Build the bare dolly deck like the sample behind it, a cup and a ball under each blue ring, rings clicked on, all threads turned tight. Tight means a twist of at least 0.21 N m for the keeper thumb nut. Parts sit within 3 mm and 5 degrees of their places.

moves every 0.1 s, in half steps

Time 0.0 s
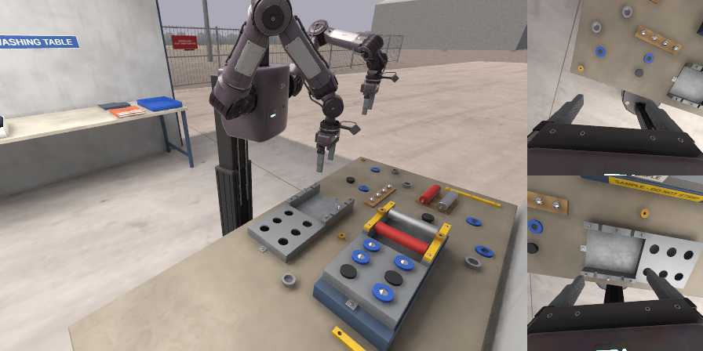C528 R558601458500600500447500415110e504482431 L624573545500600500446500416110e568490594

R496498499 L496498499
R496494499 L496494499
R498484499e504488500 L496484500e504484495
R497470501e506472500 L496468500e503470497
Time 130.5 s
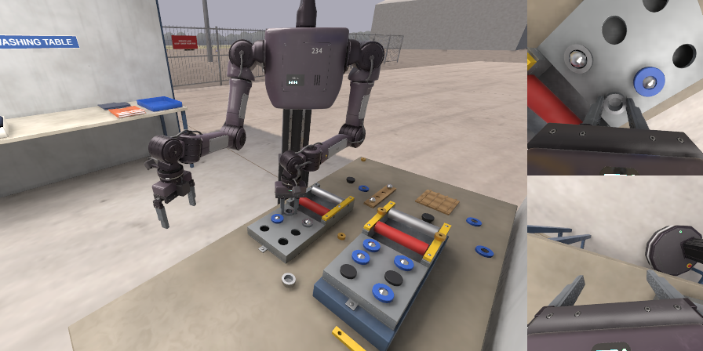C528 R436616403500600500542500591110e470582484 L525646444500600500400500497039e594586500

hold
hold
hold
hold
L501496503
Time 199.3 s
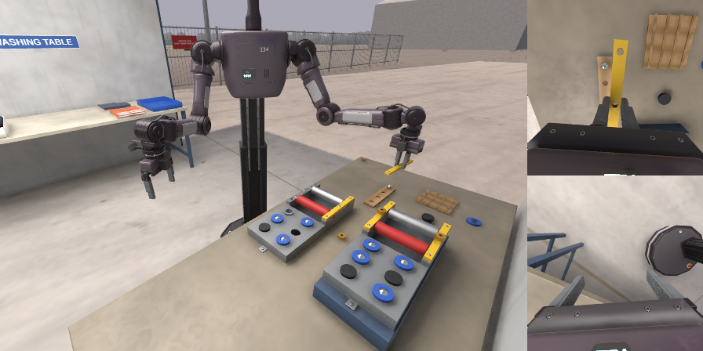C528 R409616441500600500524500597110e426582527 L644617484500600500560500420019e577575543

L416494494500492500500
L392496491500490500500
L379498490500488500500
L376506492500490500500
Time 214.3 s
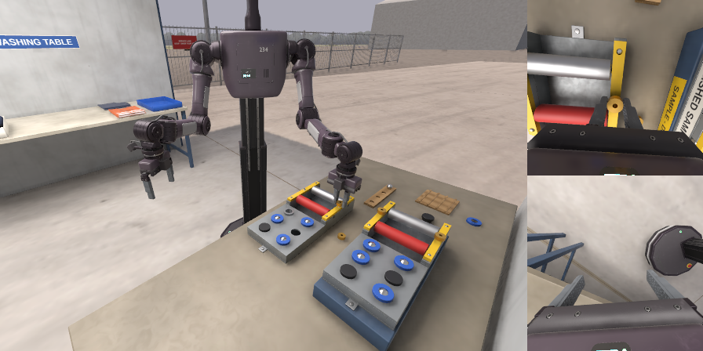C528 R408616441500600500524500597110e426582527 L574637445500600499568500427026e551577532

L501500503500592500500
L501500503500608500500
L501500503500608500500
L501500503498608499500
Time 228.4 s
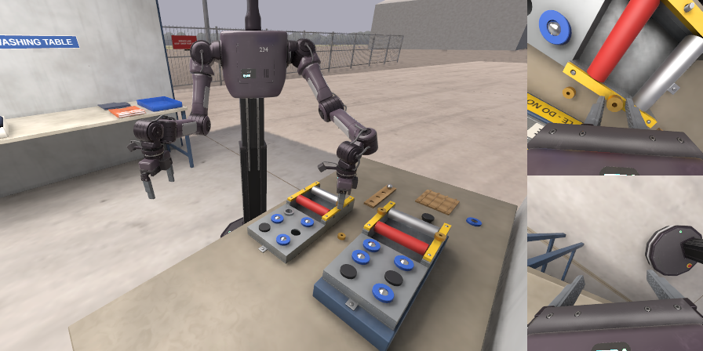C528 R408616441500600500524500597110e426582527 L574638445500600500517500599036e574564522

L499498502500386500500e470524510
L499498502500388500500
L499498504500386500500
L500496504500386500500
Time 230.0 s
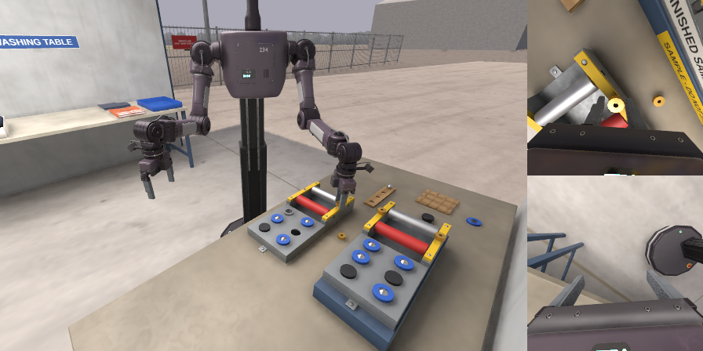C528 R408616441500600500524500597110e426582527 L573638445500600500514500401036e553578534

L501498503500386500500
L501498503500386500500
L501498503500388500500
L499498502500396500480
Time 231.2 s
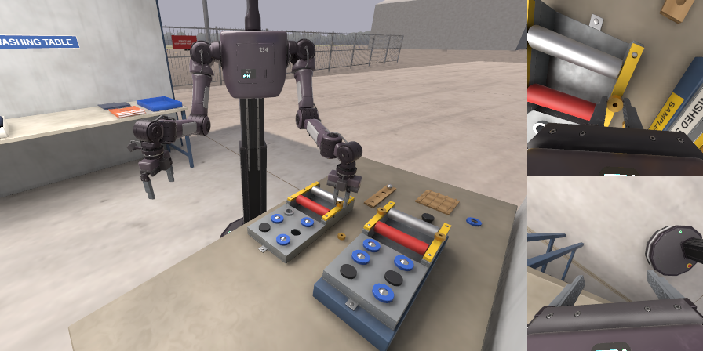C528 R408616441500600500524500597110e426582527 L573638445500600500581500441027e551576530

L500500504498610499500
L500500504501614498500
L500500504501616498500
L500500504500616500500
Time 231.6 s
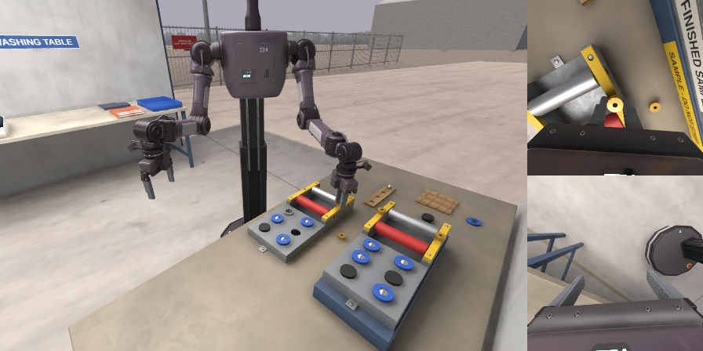C528 R408616441500600500524500597110e426582527 L573638445500600500508500400026e553578533

L500500504500616500500
L500500504498616499500
L500500504498614499500e519492490
L500500504500614500500
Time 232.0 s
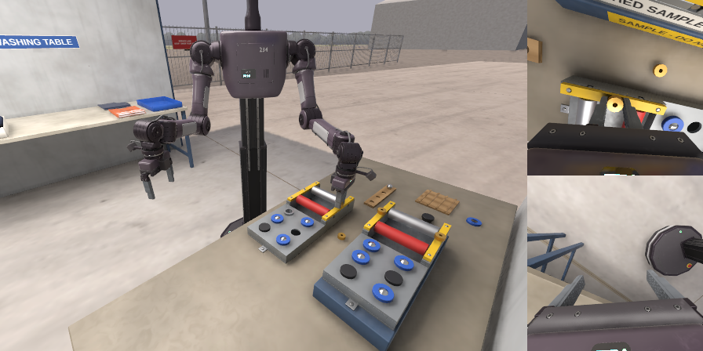C528 R408616441500600500524500597110e426582527 L573638445500600500430500428026e555577533

L500500504500616500500
L501500503500616500500
L501500503500616500500
L501500503498616499500
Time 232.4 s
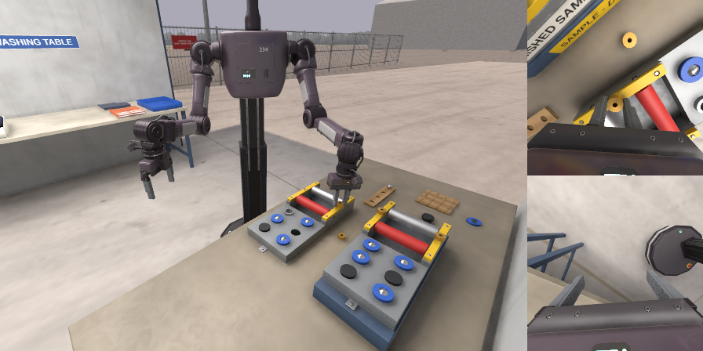C528 R408616441500600500524500597110e426582527 L573638445500600500400500507026e559575530

L501500503498616499500
R501498503 L501500503500616500500
L501500503501614498500
L501500503499614497500
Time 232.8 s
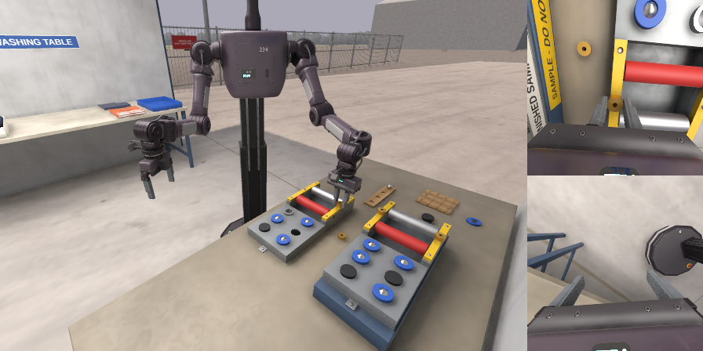C528 R408616441500600500524500597110e426582527 L573638445500600500440500580026e566570526

L499500502498616499500
L499500502498616499500
L499500504500614500500
L500498504500612500500
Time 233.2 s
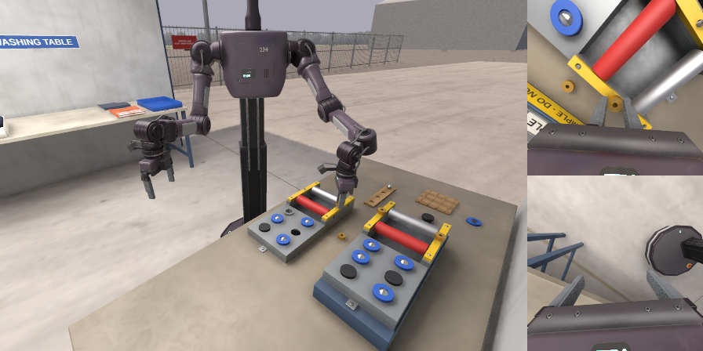C528 R408616441500600500524500597110e426582527 L574638445500600500523500597026e573564522

L500498504498614499500
L500498504498614499500
L500498504500614500500
L499498504500612500500
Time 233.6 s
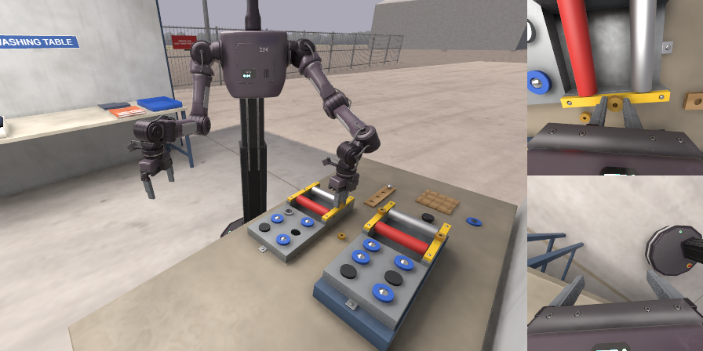C528 R408616441500600500524500597110e426582527 L573638445499600500589500546026e578559520

L500498504498614499500e507484488
L501498503498614499500
L501498503500614500500
L499498502500614500500
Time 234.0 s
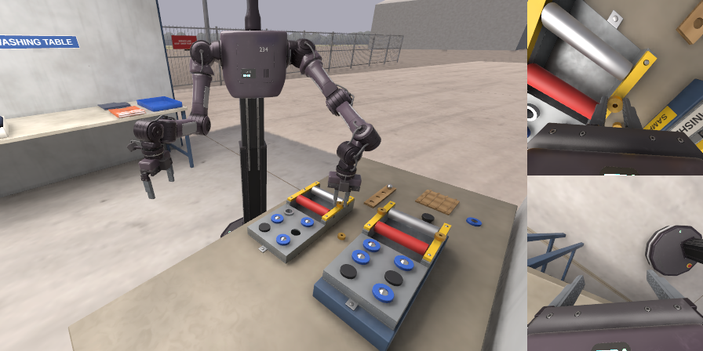C528 R408616441500600500524500597110e426582528 L574638445500600500593500463025e581556519

L499498502498614499500
L499498502498606499500
L499498502500566500500
hold
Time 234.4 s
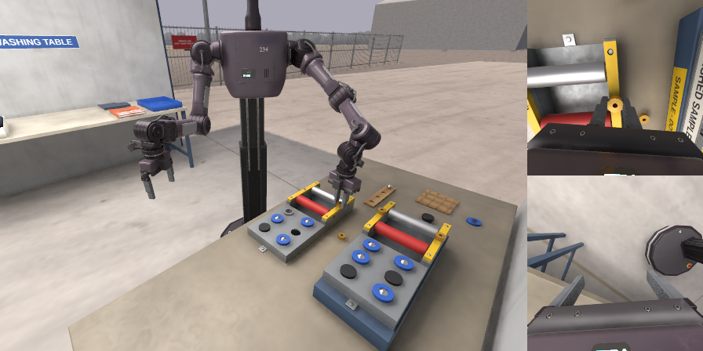C528 R408616441500600500524500597110e426582527 L574638445499600500554500416025e583552517

hold
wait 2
L499498502498500499511
hold
hold
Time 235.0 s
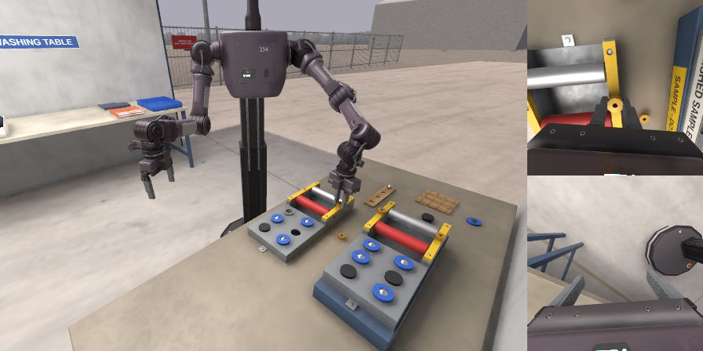C528 R408616441500600500524500597110e426582527 L574638445499600500554500416025e583552517

hold
hold
hold
L500498504500492500500
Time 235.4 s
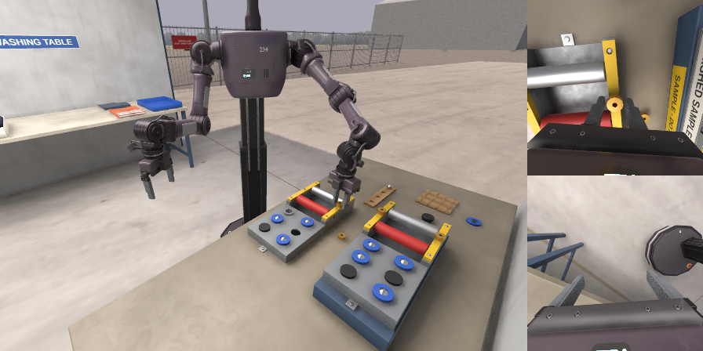C528 R408616441500600500524500597110e426582528 L573638445500600499554500416036e584552517

L500496504500452500500
L500496504500410500500e483516500
L499498504500390500500
L499500504502386501500
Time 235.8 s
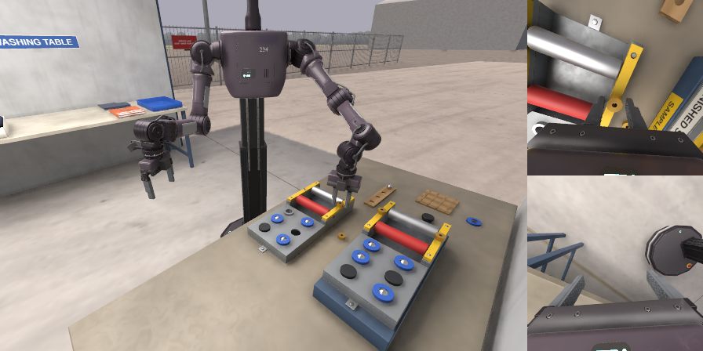C528 R408616441500600500524500597110e426582528 L574638445500600500591500458036e582555519

L499498502500386500500
L499498504500386500500
L499498504500386500500
L500498504500386500500e479520504
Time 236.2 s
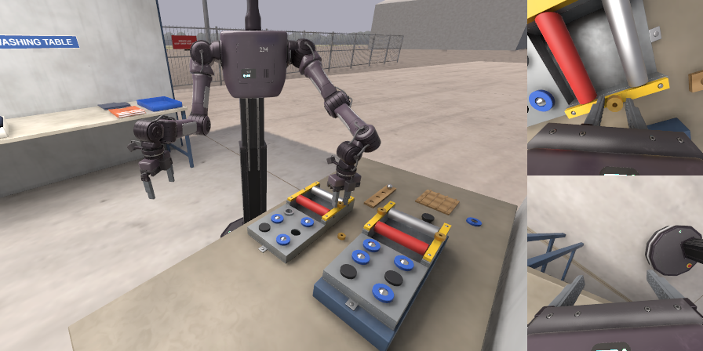C528 R408616441500600500524500597110e426582528 L574638445500600500591500542036e579558520

L499498502500388500500
L499498504500386500500
L499498504500386500500
L499498502500388500500
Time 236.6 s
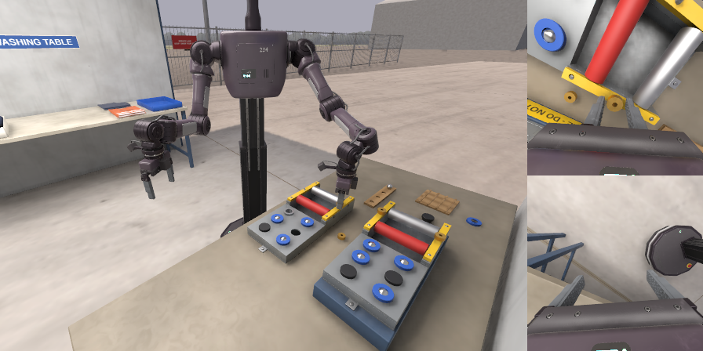C528 R408616441500600500524500597110e426582527 L574638445500600500537500593036e575563522

L499498502500388500500e470522510
L501498503500386500500
L498500506500386500500
L499496504500388500500
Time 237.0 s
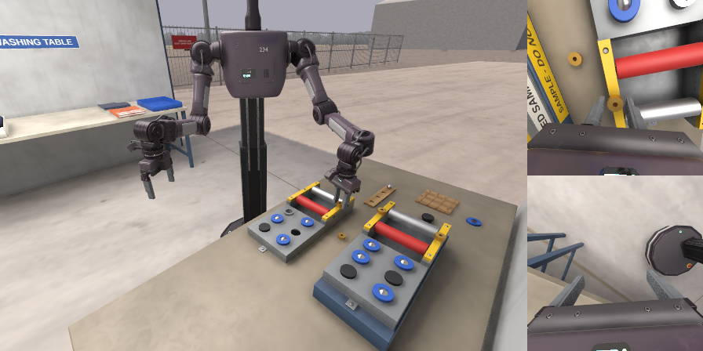C528 R408616441500600500524500597110e426582527 L574638445500600500445500583036e568569525

L499498504500388500500
L499498502500388500500
L501498503500388500500
L501498503500386500500
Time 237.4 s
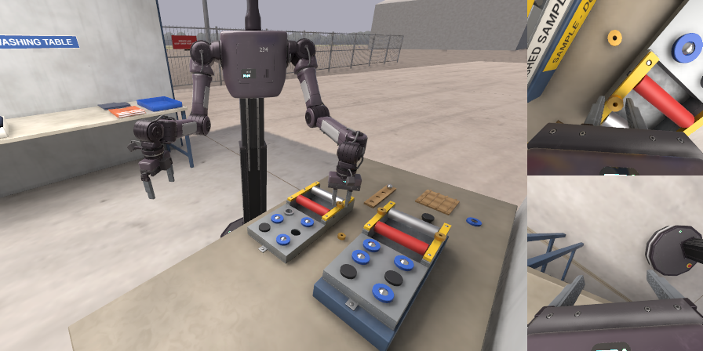C528 R408616441500600500524500597110e426582527 L574638445499600500401499512036e561574529

L499498502500388500500
L499498502500388500500
L499498502501388498500
L501498503501388498500
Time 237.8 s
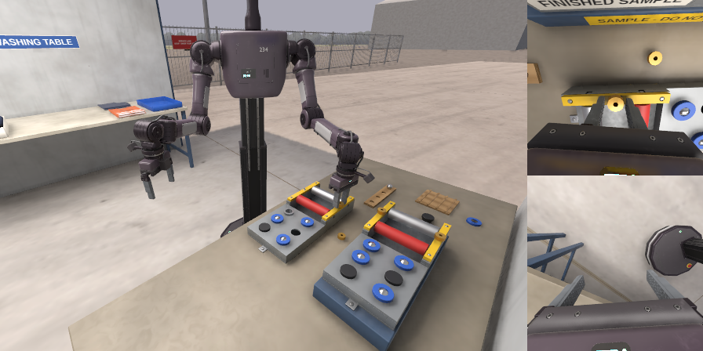C528 R408616441500600500524500597110e426582527 L573638445500600500426500433036e556577533

L501498503500388500500
L501498503500386500500
L499500502500386500500
L499500502500388500500
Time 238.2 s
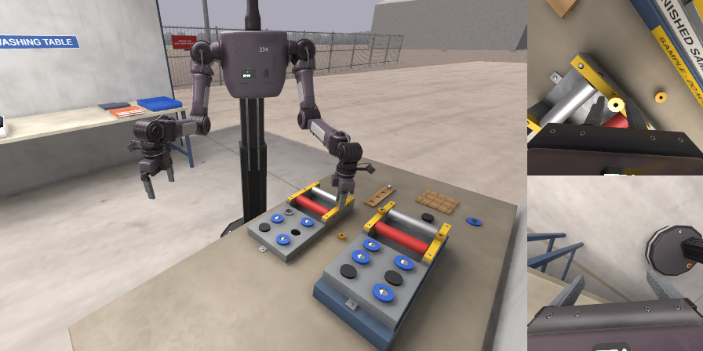C528 R408616441500600500524500597110e426582527 L573638445499600500503500400036e553578533

L501498503500388500500
L502498501501388498500
L501498503501386498500
L501498503500394500479
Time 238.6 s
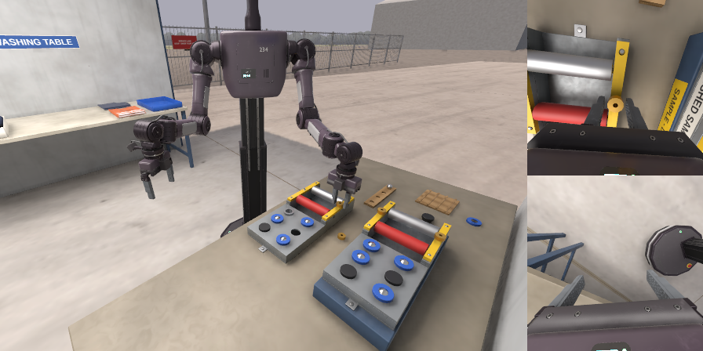C528 R408616441500600500524500597110e426582527 L574638445500600500578500437036e551577531

L499498502500436500500
L501498503500478500500e501498496
L501498503
hold
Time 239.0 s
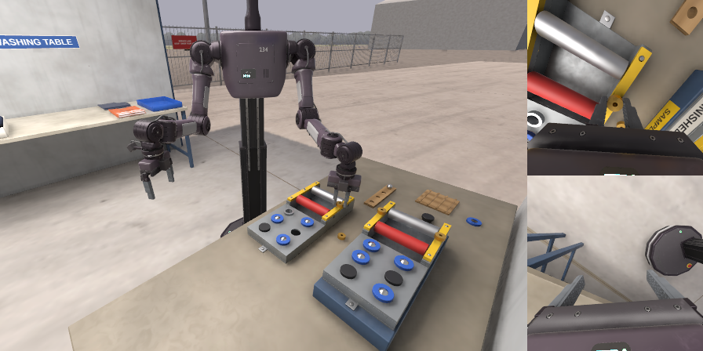C528 R408616441500600500524500597110e426582527 L573638445500600500593500463026e551576531

hold
L500498504500510500500
L500500504500550500500
L500500504500592500500
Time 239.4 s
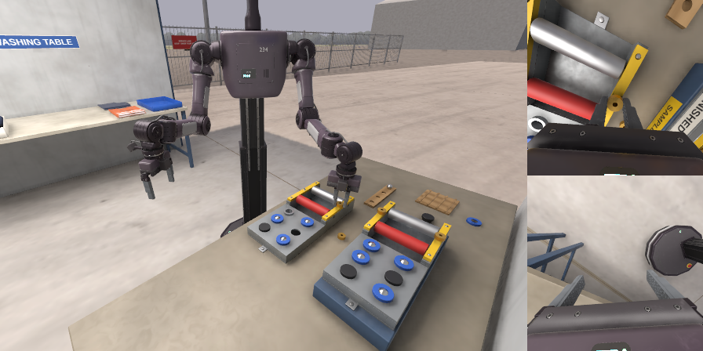C528 R408616441500600500524500597110e426582528 L573638445500600500586500448026e551577531

L500500504500612500500
L500500504498616499500
L500500504498616499500
L500500504500616500500
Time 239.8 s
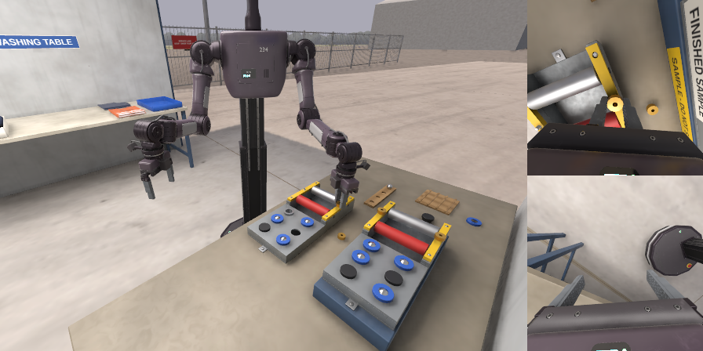C528 R408616441500600500524500597110e426582527 L573638445500600500518500402026e553578534

L502500505500616500500
L502500505498616499500
L501500503498618499500
L501498503500618500500
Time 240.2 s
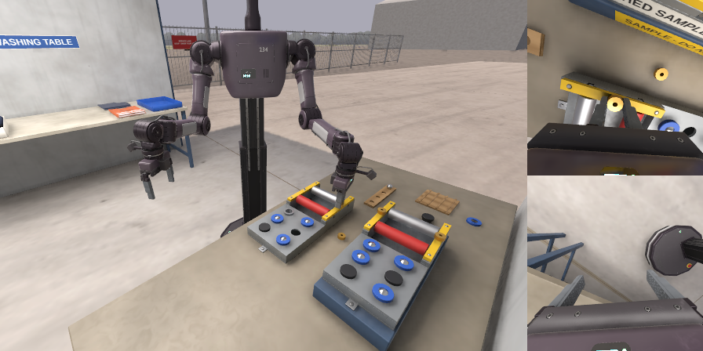C528 R408616441500600500524500597110e426582527 L573638445500600500436499423026e555577533

L501498503501616498500
L501498503500606500500e525484480
L501498503500566500500
L501498503500524500500
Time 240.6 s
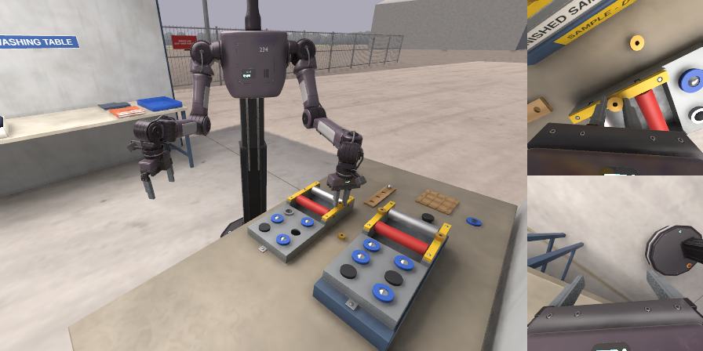C528 R408616441500600500524500597110e426582527 L573638445500600500401500485026e559575531

hold
hold
L501498503498548499500
L501498503498596499500
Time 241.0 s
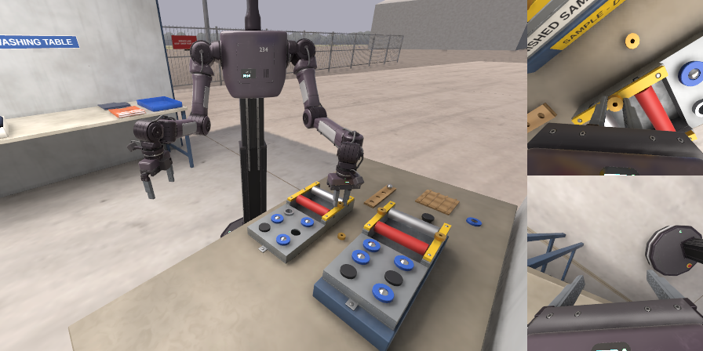C528 R408616441500600500524500597110e426582527 L573638445500600500400500501026e560575530

L501498503501612498500
L501498503499612497500
L499498502498612499500
L499498502498614499500
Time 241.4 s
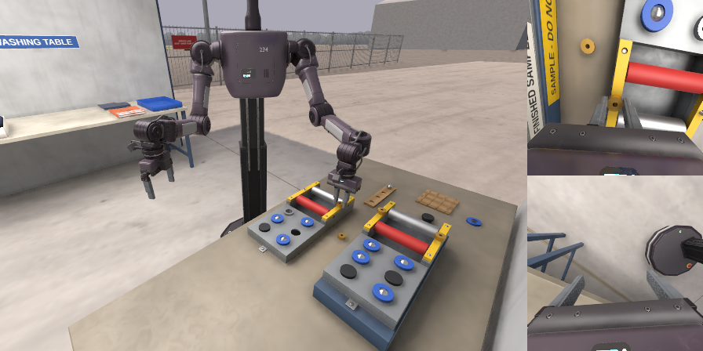C528 R408616441500600500524500597110e426582527 L574638445500600500426500568026e566570526

L499498502498614499500
L501498503500612500500
L501498503500612500500
L499498504499612497500
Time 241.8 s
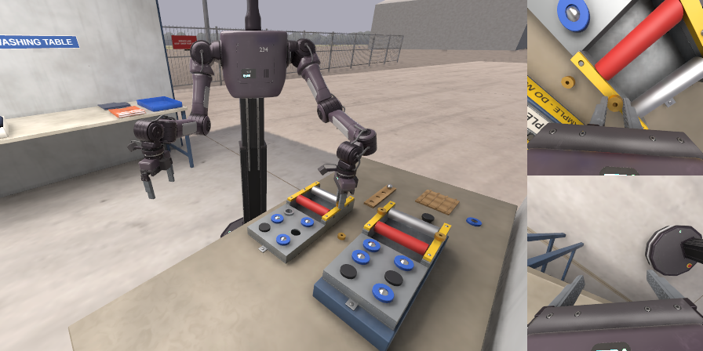C528 R408616441500600500524500597110e426582527 L574638445499600500514500599025e574564522

L499498504499612497500
L499498504500612500500
L500498504500612500500
L500498504500610500500
